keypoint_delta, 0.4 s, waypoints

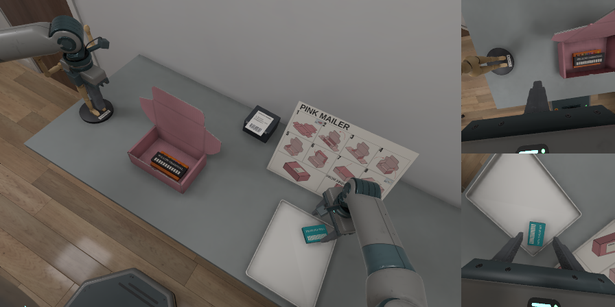R 381 827 268, 0 100 0, -15 0 99, 80. L -371 697 614, 0 100 0, 86 0 -51, 0. Base. Camera 918, 8 84 54, 100 -10 0

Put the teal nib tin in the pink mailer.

R509504496503500500501500500 L499500501504501497496501501 B500500500
